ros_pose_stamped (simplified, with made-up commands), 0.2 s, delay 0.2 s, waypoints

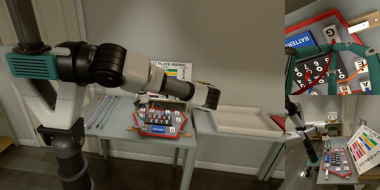R 407 -270 945, 8 -9 -99, 78 63 1, 2, tips 0 -7 200, 7 3 200, -7 4 201. Base. Camera -415 -365 1549, 88 12 -46, 15 -99 2
pose: {position: {x: 0.4071, y: -0.2701, z: 0.9455}, orientation: {x: 0.432, y: 0.900, z: -0.022, w: 0.055}}
gripper: {position: 0.0025}
thumb: {thumb_x: 0.0000, thumb_y: -0.0071, thumb_z: 0.2000}
index: {index_x: 0.0066, index_y: 0.0034, index_z: 0.2001}
middle: {middle_x: -0.0075, middle_y: 0.0039, middle_z: 0.2006}
base: {forward: 0.0000, left: 0.0000, turn_left: 0.000}

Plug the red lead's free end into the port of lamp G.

pose: {position: {x: 0.4090, y: -0.2722, z: 0.9353}, orientation: {x: 0.431, y: 0.902, z: -0.011, w: 0.021}}
gripper: {position: 0.0000}
thumb: {thumb_x: 0.0000, thumb_y: -0.0014, thumb_z: 0.1981}
index: {index_x: 0.0029, index_y: -0.0001, index_z: 0.1984}
middle: {middle_x: -0.0016, middle_y: -0.0015, middle_z: 0.1978}
base: {forward: 0.0001, left: -0.0005, turn_left: 0.000}
